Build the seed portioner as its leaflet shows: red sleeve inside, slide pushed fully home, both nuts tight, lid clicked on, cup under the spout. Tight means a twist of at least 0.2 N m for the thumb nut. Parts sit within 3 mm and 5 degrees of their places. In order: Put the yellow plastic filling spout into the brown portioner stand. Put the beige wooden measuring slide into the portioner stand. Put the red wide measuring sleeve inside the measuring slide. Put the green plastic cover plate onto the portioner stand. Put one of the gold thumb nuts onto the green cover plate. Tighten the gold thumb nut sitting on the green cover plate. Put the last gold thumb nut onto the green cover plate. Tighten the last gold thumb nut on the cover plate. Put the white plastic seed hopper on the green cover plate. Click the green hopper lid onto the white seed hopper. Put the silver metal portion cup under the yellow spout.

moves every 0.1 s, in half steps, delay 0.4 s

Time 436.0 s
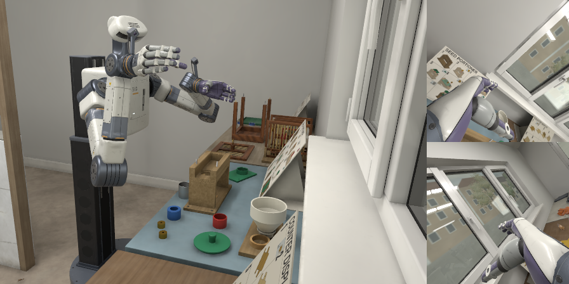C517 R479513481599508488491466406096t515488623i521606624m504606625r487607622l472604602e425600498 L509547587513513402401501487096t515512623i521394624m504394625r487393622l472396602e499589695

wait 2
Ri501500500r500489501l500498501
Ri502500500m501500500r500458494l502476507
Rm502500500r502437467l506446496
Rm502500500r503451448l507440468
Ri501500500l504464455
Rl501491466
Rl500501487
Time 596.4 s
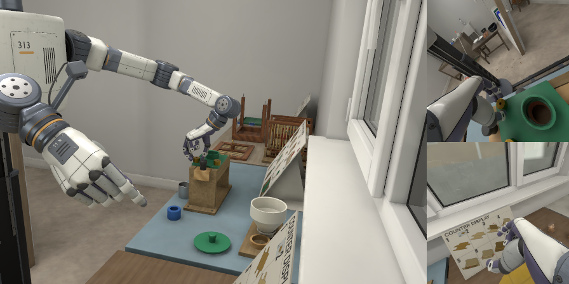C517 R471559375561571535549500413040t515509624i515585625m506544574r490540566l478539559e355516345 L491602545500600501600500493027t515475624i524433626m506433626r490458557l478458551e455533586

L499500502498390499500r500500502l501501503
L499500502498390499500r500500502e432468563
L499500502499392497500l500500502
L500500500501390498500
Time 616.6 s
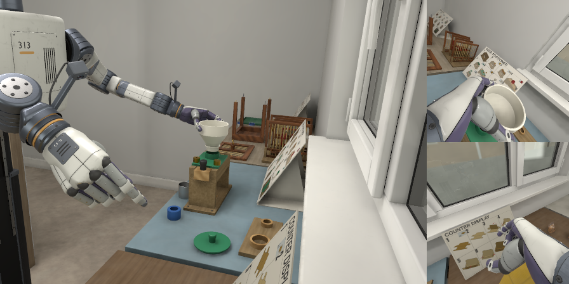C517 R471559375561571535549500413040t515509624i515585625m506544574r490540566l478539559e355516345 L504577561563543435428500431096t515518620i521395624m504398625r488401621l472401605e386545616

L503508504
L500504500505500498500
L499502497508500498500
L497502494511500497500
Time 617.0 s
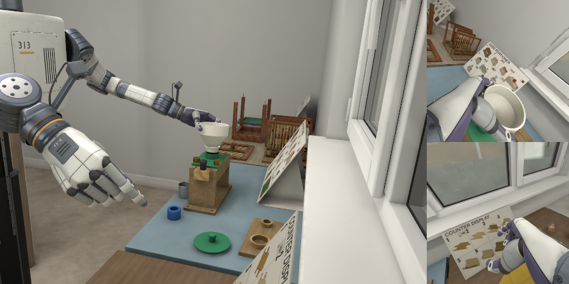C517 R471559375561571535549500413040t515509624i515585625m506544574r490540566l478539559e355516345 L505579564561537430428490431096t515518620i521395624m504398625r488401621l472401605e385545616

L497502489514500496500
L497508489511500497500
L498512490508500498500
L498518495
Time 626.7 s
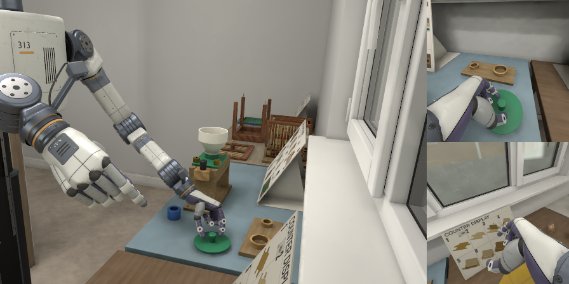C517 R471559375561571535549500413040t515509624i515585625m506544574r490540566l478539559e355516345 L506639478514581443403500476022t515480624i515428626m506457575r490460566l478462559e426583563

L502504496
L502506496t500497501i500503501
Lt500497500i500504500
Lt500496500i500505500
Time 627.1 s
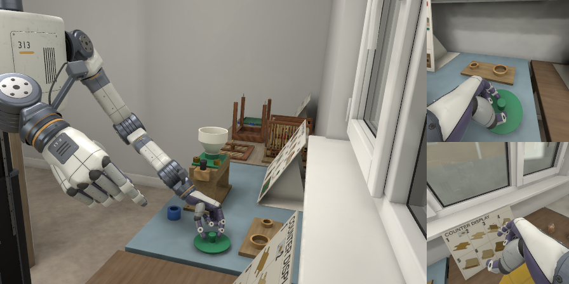C517 R471559375561571535549500413040t515509624i515585625m506544574r490540566l478539559e355516345 L506639477514581443403500476018t515477624i515431625m506457574r490460566l478461559e426583563

Lt499495500i500506500
Lt499500500i500501500
L500502500t500495499i501506498m500500499r500500499l500500499
Lt501489497i502511496m500500497r500500497l500500497
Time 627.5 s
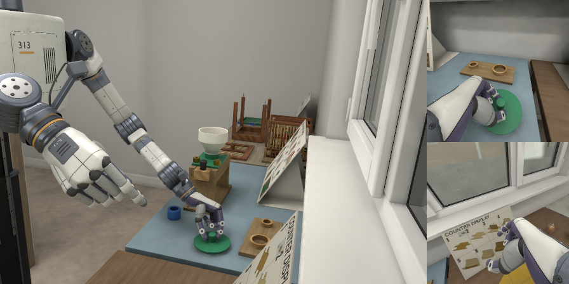C517 R471559375561571535549500413040t515509624i515585625m506544574r490540566l478539559e355516345 L506640477514581443403500476012t515473624i515436626m506457574r490460566l479461560e427583563

Lt502484495i502515494l501500497
Li502514495m500500497r500500497
Lt502484495i503515495m500500497r500500497l501499498
Lm500500497r500500497l501500498
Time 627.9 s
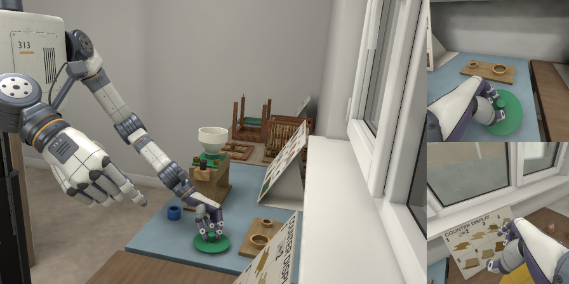C517 R471559375561571535549500413040t515509624i515585625m506544574r490540566l478539559e355516345 L506640477514581443403500476009t515472625i515439626m506457574r490460566l479461560e427583563

L500494500m500500497r500500497l500500498
L501472503m500500497r500500497l500500498
L501444507500498500500
L500416525500492500500m500500497r500499497l500499498
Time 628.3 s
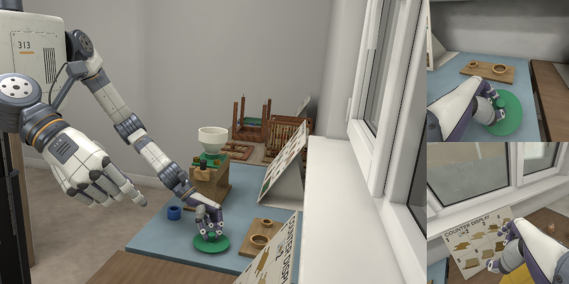C517 R471559375561571535549500413040t515509624i515585625m506544574r490540566l478539559e355516345 L506641477514581443403500476007t515470624i516440625m506456571r490460562l479460556e427583563

L498402542499486502500e505476550
L497394553500484500500t502484495i501516494m500500497l500499498e505470555
L497394553500484500500i502517494m500499498r499499499e507470551
L497392553500484500500l500499499e506470548
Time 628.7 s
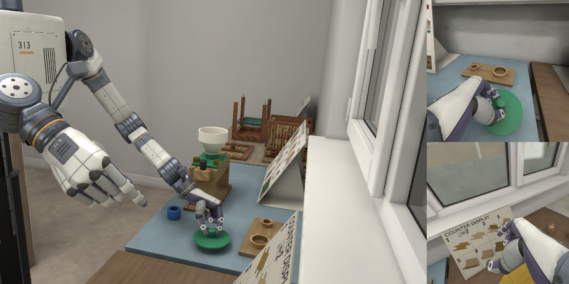C517 R471559375561571535549500413040t515509624i515585625m506544574r490540566l478539559e355516345 L507635477515581444403500475007t515470624i517440625m506456567r490460559l479460553e427582565

L499396554500484500500i503516494m500499499r499498499e509470543
L499392556500482500500e511466540
L498394555499484502500e512466536
L499392554500484500500e515464531
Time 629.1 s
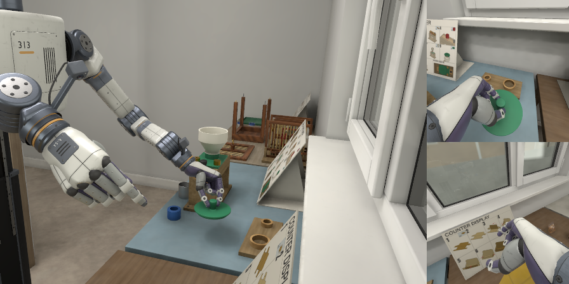C517 R471559375561571535549500413040t515509624i515585625m506544574r490540566l478539559e355516345 L506615487521581445406500465007t515470624i516440625m506456564r490459557l478459551e428576575

L499394554500484500500e517464527
L499394554500482500500e521462525
L498394558500482500500e521460525
L499400565500484500500e515456531
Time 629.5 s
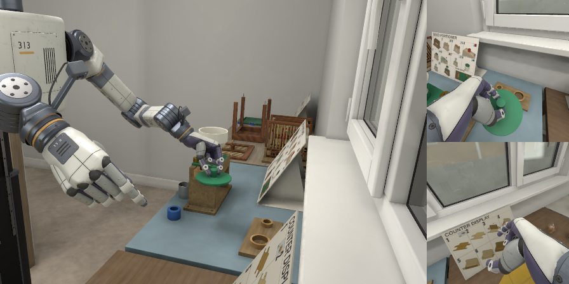C517 R471559375561571535549500413040t515509624i515585625m506544574r490540566l478539559e355516345 L506593498527581448411500454007t515470624i516440625m506455563r490457556l478458551e429570583

L499412574499484502500e504452539
L498428592499484502500
L498448606500486500500t503483495
L498474614502488501500
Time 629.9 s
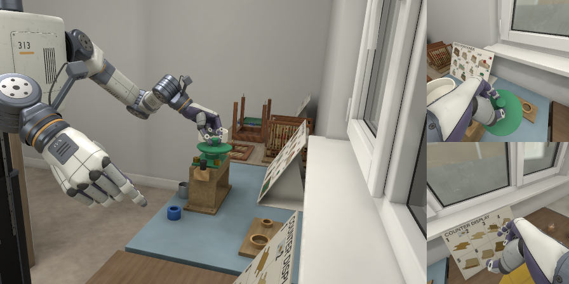C517 R471559375561571535549500413040t515509624i515585625m506544574r490540566l478539559e355516345 L505572509533581451417500444007t515470624i516440625m506455563r490457556l478458551e433563589

L498492614500490500500
L497502607e420404582
L496506588500496500500e428428559
L497512578502496501500e436488527
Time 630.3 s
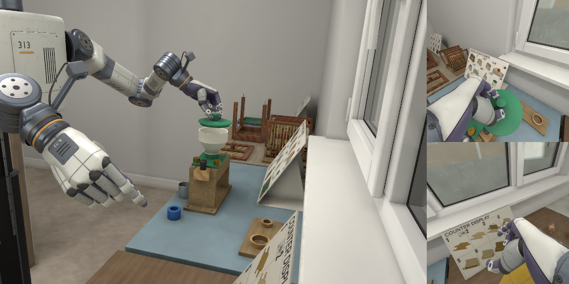C517 R471559375561571535549500413040t515509624i515585625m506544574r490540566l478539559e355516345 L505558527538581455423500436007t515470624i516440625m506455563r490457556l478458551e430552600

L500532572500496500500
L499550565500496500500
L498554542
L498546517
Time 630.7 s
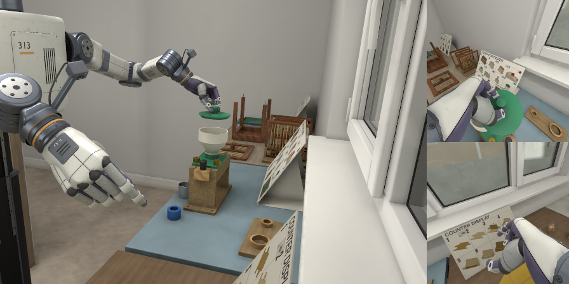C517 R471559375561571535549500413040t515509624i515585625m506544574r490540566l478539559e355516345 L505557548540581456426500432007t516470624i516440625m506455563r490457556l478458551e415536615

L500526500
L501510498
hold
hold
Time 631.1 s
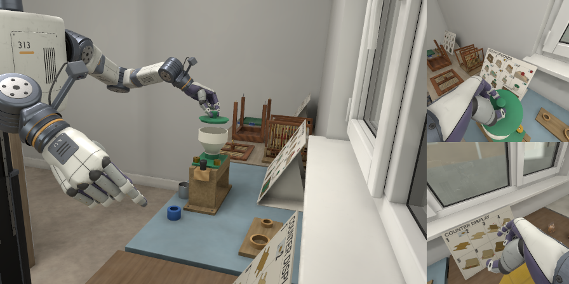C517 R471559375561571535549500413040t515509624i515585625m506544574r490540566l478539559e355516345 L504565560540581457428499431007t516470624i516440625m506455563r490457556l478458551e403544615

hold
hold
hold
L500510500503500499500
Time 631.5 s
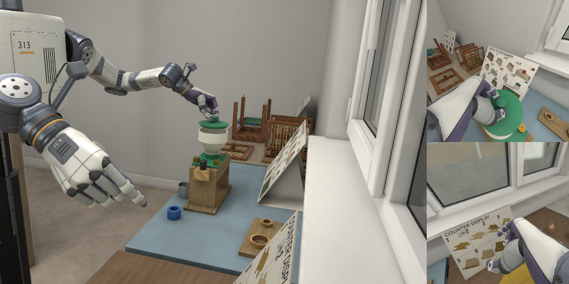C517 R471559375561571535549500413040t515509624i515585625m506544574r490540566l478539559e355516345 L505569560541581458428500431007t516470624i516440625m506455563r490457556l478458551e402546614

L500522500505500498500
L500526500e498504499
L500522500e498502499
L500520500
L500520500
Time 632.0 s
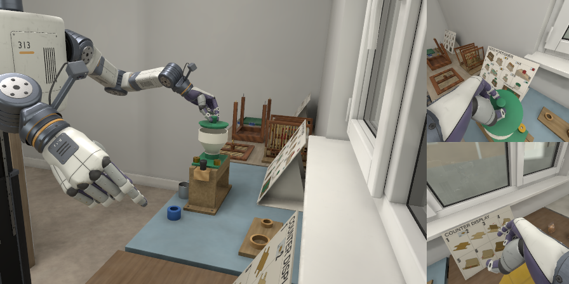C517 R471559375561571535549500413040t515509624i515585625m506544574r490540566l478539559e355516345 L504569561541581458428500431007t516470624i516440625m506455563r490457556l478458551e402546614

L500518500
L499520502
L500520500
hold
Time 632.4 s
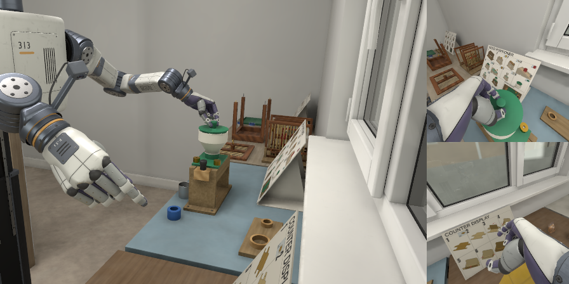C517 R471559375561571535549500413040t515509624i515585625m506544574r490540566l478539559e355516345 L505574561541582460428502431007t516470624i516440625m506455563r490457556l478458551e401547614

hold
L500522500
L500526500
hold
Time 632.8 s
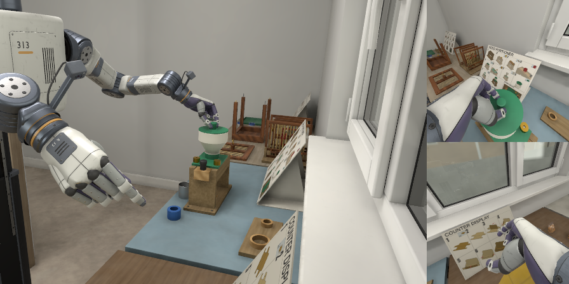C517 R471559375562571535549500413040t515509624i515585625m506544574r490540566l478539559e355516345 L504575561542581459428503431007t517470624i517440625m506455563r490457556l478458551e401549613

hold
Lt499485495i502517494
hold
hold
L503518499t499492498i501509497
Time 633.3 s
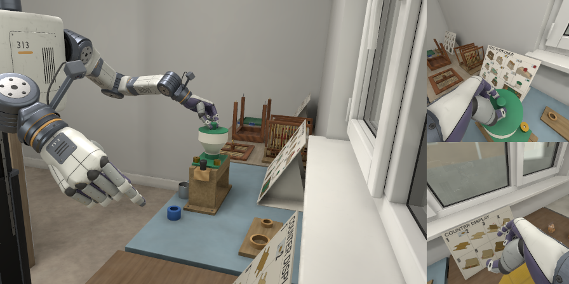C517 R471559375562571535549500413040t515509624i515585625m506544574r490540566l478539559e355516345 L504576561543581459428503431007t518469623i517440625m506455563r490457556l478458551e400549613

L503514499t500500501i501500500
L503510499t500502500i500498500
L502500501t500504500i500496500
L500474500t498511500i499488500m500501503r500501502l500501501
L492446502496500498500t498526500i499473500m500501506r501503503l501503503
L462444511488500489500t498528500i499471500m500500506r500502506l500501504
L429470523478500482500t498519500i499481500m500500506r500501504l500501503
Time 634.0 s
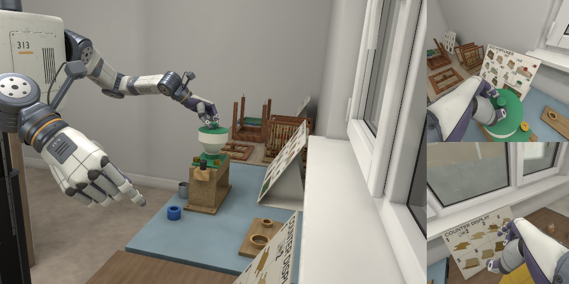C517 R471559375561571535549500413040t515509624i515585625m506544574r490540566l478539559e355516345 L504576561542581459428502431009t519471624i517438625m506455563r490457556l478458551e400549613

L409498535474500477500t498507500m500500505r500500503l500499504e332568458
L407520539473500474500t499501500m500501504r500500502l501501504e318554441
L417550533476500478500r500500502l501501504e332534433
L431576527478498482500r500500502e358520431
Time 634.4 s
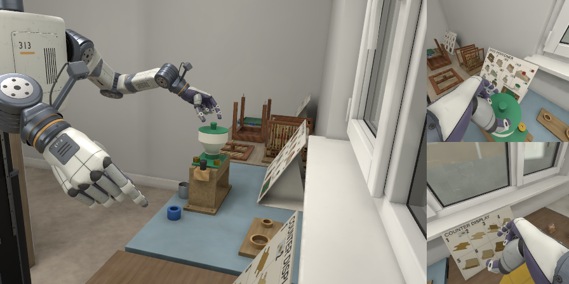C517 R472559375561571535549500413040t515509624i515585625m506544574r490540566l478539559e355516345 L500567562545577455428501431050t516498624i516409626m506456569r490460561l478460554e397549613

L446596521483500484500m500500501r500500502
L455602517487500486500r500500502
L460604515488500489500
L460606515488500489500
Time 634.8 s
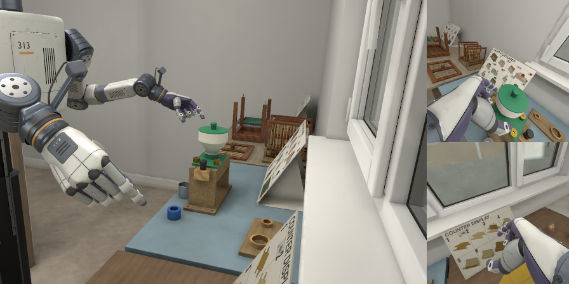C517 R471559375561571535549500413040t515509624i515585625m506544574r490540566l478539559e355516345 L483572568556560443428500430055t515501624i515405626m506457573r490460564l479461559e364560603

L460606515488500489500
L460606515488500489500
L465606511488500489500
L476604503490500490500
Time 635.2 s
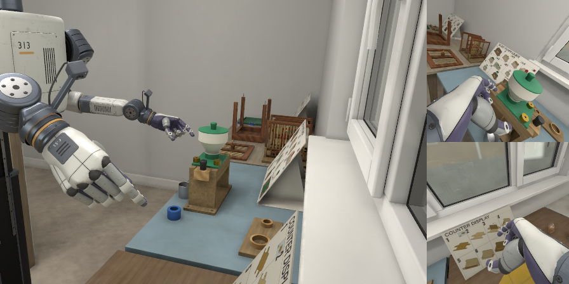C517 R471559375561571535549500413040t515509624i515585625m506544574r490540566l478539559e355516345 L474592571561549438428501430055t515501624i515405626m506457574r490460566l479461560e346561593

L500592484492500494500
L525578466
L533554463
L528536469
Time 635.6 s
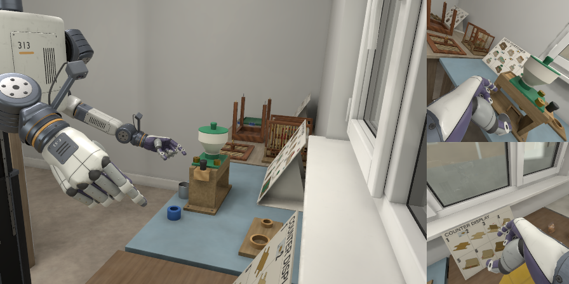C517 R471559375561571535549500413040t515509624i515585625m506544574r490540566l478539559e355516345 L467613573564539434428500430055t515501624i515405626m506457574r490460566l479461560e344560593

L513516484
L506506494
hold
hold
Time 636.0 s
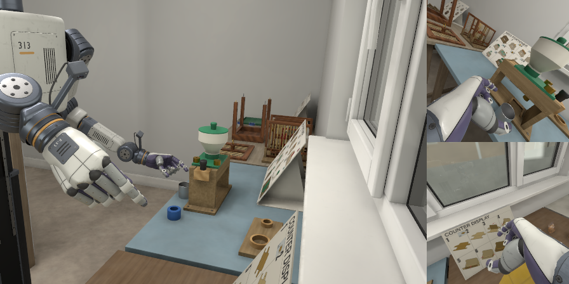C517 R471559375561571535549500413040t515509624i515585625m506544574r490540566l478539559e355516345 L471627568565536433428500430055t515501624i515405626m506457574r490460566l479461560e352569589

hold
hold
L513516484t500494500i500509500
L527532471
L532538465t500494500i500503500
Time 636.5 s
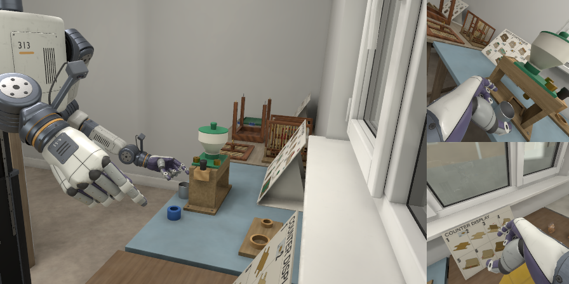C517 R471559375561571535549500413040t515509624i515585625m506544574r490540566l478539559e355516345 L472628566565536433428500430055t515501624i515405626m506457574r490460566l479461560e353571587

L527532471t500498500i500499500
L517520482500500500500t500494500i500505500m500500499r500500499l500500499
Lt500497500i500503500m499500500r500499500l500499500
Lt500494500i500504500
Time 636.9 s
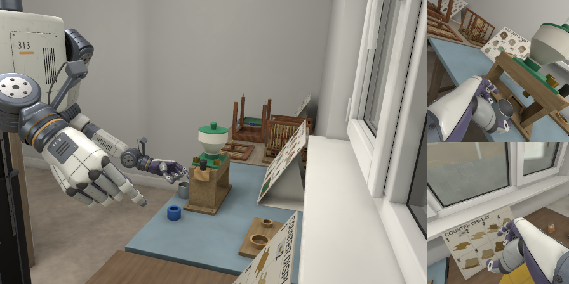C517 R471559375561571535549500413040t515509624i515585625m506544574r490540566l478539559e355516345 L475632563565536433428500430045t515496624i515413626m506457574r490460566l479461560e356574585

Lt500501500i500499500r500500501
Lt500501500
L503502499t500496500i500504500m501500500l500501500
L504504497t500495500i500504500
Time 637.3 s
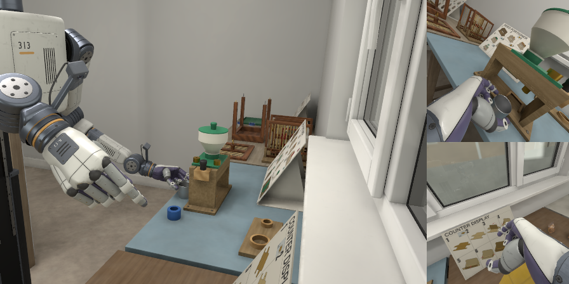C517 R471559375561571535549500413040t515509624i515585625m506544574r490540566l478539559e355516345 L478636560565536433428500430040t515491624i515416626m506457574r490460565l479461559e360578582

L505506496i500504500
Lt500496500i500505500
hold
Lt500496500i500505500
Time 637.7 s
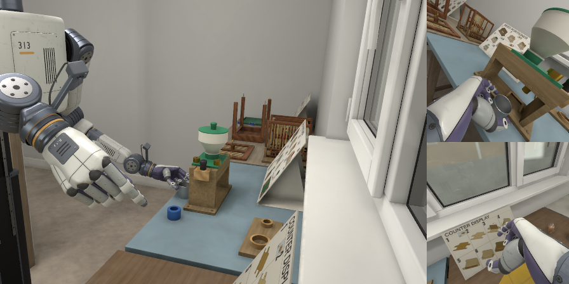C517 R471559375561571535549500413040t515509624i515585625m506544574r490540566l478539559e355516345 L478636560565536433428500430036t515488624i515418626m506457574r490460566l478461560e360578582

Lt500498500i500504499
L501500498t501493500i501508499m500500498r500500498l501499498
Lt501488498i501512498m500500497r500500497
Lm500500497r500500497l501499497
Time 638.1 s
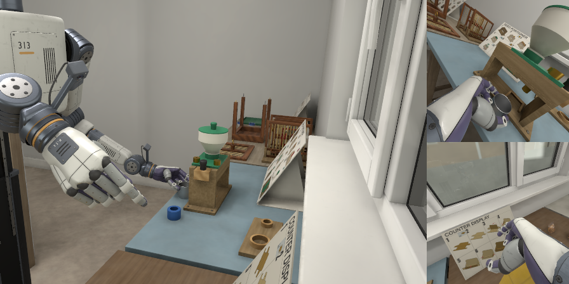C517 R471559375561571535549500413040t515509624i515585625m506544574r490540566l478539559e355516345 L479637559565536433428500430031t515485624i515422626m507457574r490460566l478461560e361579581

Lt500487498i501512498m500500497r500500497
Lm500500497r500500497l500500498
Lm500500497r500500497l500500498
L500498500
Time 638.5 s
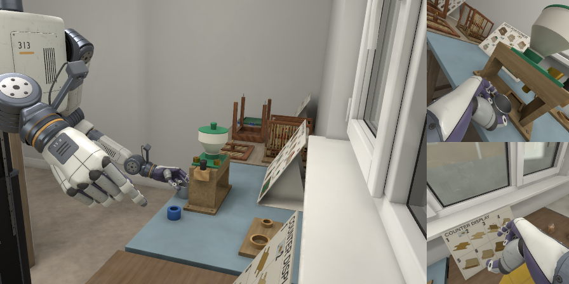C517 R471559375561571535549500413040t515509624i515585625m506544574r490540566l478539559e355516345 L479637559565536433428500430029t515484624i515423625m507456572r490460564l479460558e361579581

L500478500m500500497r500500497l500499498
L500458496500498500500
L501454478500490500500m500500497r500499497l500499498
L499470459500484500500
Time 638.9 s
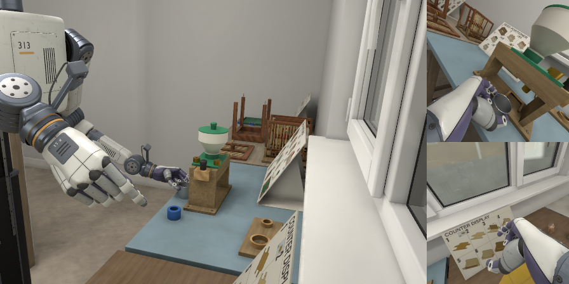C517 R471559375561571535549500413040t515509624i515585625m506544574r490540566l478539559e355516345 L479637559565536433428500430029t515484624i515424625m507456568r490460561l479460555e361579581

L501498464500486500500m500499498l500499498
L501520485r499499499
L501522498
L501512503
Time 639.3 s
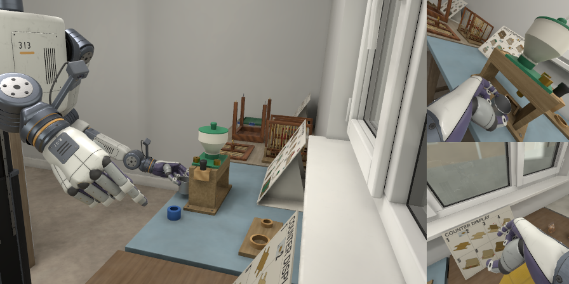C517 R471559375561571535549500413040t515509624i515585625m506544574r490540566l478539559e355516345 L479630556568536436431500427029t514484624i515424625m507456565r490459558l478459553e356580577

Lt502488498m500499499r500498499
hold
hold
hold
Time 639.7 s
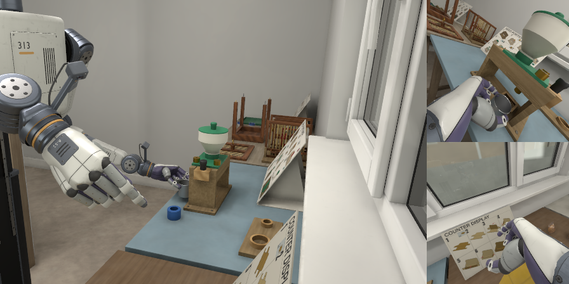C517 R471559375561571535549500413040t515509624i515585625m506544574r490540566l478539559e355516345 L479632553570536439434500424030t514484624i515424625m507455563r490458556l478458551e354584566

L499500502
hold
hold
hold
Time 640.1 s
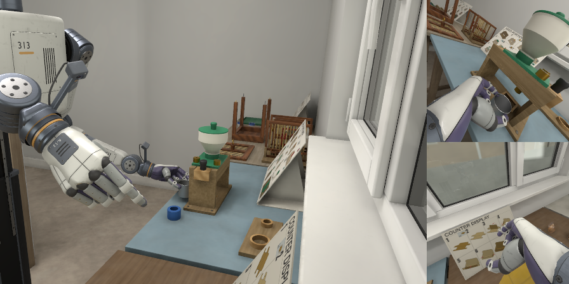C517 R471559375561571535549500413040t515509624i515585625m506544574r490540566l478539559e355516345 L479632553570536439434500425030t515484624i515424625m507454562r490457556l478458551e355584566

L519502494
L539504491
L550504488
L548504487
L543502487
